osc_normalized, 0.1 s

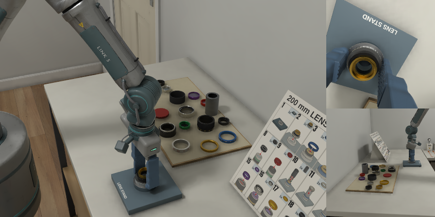R 434 -263 49, -3 10 -99, -15 98 10, 54. Base. Camera 172 -1038 757, 33 78 -53, 92 -40 0

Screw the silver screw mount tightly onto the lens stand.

[0.033, -0.008, 0.000, 0.000, 0.006, -0.326, 0.07, 0.000, 0.000, 0.000]
